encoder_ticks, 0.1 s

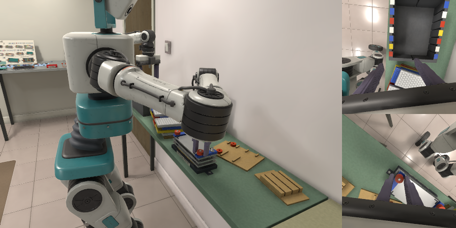R joints 76 64 -81 130 -97 91 -151, 342 -246 86, 0 0 -100, -59 81 0, 31. L joints 91 85 -77 134 100 -100 -19, 301 335 177, 0 0 -100, 94 35 0, 91. Torso joints 349. Base. Camera 2 -863 500, 32 87 -37, 94 -33 2
2918,2775,1124,3529,947,3086,335,31,3088,3013,1170,3574,3186,907,1830,91,349,0,0,2048

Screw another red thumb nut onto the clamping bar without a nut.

2918,2776,1125,3530,947,3086,155,20,3088,3013,1170,3574,3187,906,1830,91,349,0,0,2048
